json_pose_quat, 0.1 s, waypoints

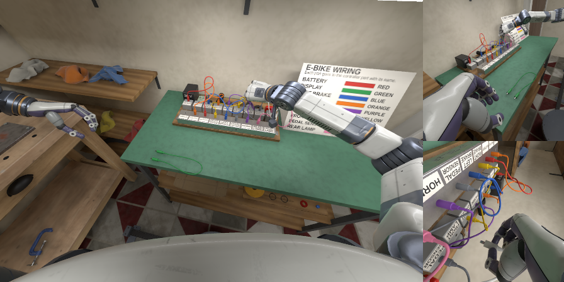R 687 -233 148, 78 -31 -54, 36 93 -1, 1, tips 18 35 106, 19 56 108, 7 45 63, -10 43 56, -22 41 51. L 466 406 180, -33 -44 -83, -63 76 -15, 24, tips 15 -28 124, 21 -66 125, 4 -66 125, -12 -67 122, -27 -69 109. Base. Camera 125 -4 539, 61 -3 -79, -5 -100 0
{"right": {"position": [0.687, -0.233, 0.148], "rotation": [0.469, 0.158, 0.864, -0.091], "gripper": 0.001, "thumb": [0.018, 0.035, 0.106], "index": [0.019, 0.056, 0.108], "middle": [0.007, 0.045, 0.063], "ring": [-0.010, 0.043, 0.056], "little": [-0.022, 0.041, 0.051]}, "left": {"position": [0.466, 0.406, 0.180], "rotation": [0.237, 0.307, -0.907, 0.163], "gripper": 0.024, "thumb": [0.015, -0.028, 0.124], "index": [0.021, -0.066, 0.125], "middle": [0.004, -0.066, 0.125], "ring": [-0.012, -0.067, 0.122], "little": [-0.027, -0.069, 0.109]}, "base": [0.000, 0.000, 0.000]}

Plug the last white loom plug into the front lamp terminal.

{"right": {"position": [0.695, -0.236, 0.091], "rotation": [0.490, 0.171, 0.849, -0.101], "gripper": 0.000, "thumb": [0.019, 0.051, 0.097], "index": [0.022, 0.040, 0.098], "ring": [-0.010, 0.044, 0.056], "little": [-0.022, 0.042, 0.050]}, "left": {"position": [0.466, 0.407, 0.180], "rotation": [0.235, 0.314, -0.905, 0.165], "gripper": 0.023}}
